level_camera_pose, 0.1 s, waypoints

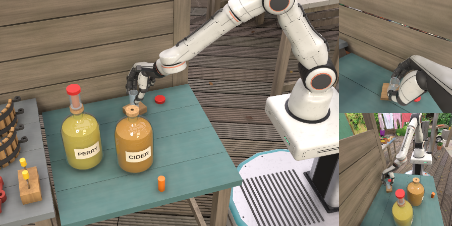R -136 1175 1431, -33 94 -11, -37 -2 93, 39, tips 22 36 177, 34 96 178, 9 96 178, -14 57 94, -30 55 85. Camera 1266, 0 66 75, 100 0 0
R466794608467594489463498593039t500500500i500500500m500500500r500500500l500500500

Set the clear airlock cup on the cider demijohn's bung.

R466794608468594490463497593029t500505500i500494500m500494500r501500500l501500500
